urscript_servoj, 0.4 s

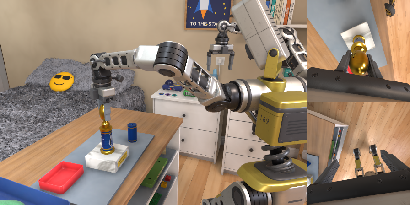R joints 131 4 -99 72 -49 98 -113, 403 29 325, 0 0 -100, 0 -100 0, 110. L joints 39 138 -60 91 126 -81 73, 136 632 217, 0 0 -100, -92 -40 0, 39. Torso joints 316. Base. Camera -721 622 568, 92 -20 -34, -21 -98 0
servoj([2.2887, 0.0774, -1.7364, 1.2566, -0.8605, 1.7034, -1.9748]) # right
rq_move(0) # right
servoj([0.6744, 2.4058, -1.0559, 1.5810, 2.1956, -1.4152, 1.2790]) # left
rq_move(164) # left
set_torso([0.316])
set_base([0.000, 0.000, 0.0000])

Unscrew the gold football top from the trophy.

servoj([2.2890, 0.0797, -1.7361, 1.2592, -0.8602, 1.7028, -1.9745]) # right
servoj([0.6906, 2.4051, -1.0488, 1.5856, 2.1827, -1.4299, 2.1524]) # left
rq_move(186) # left
set_base([0.000, 0.000, -0.0002])
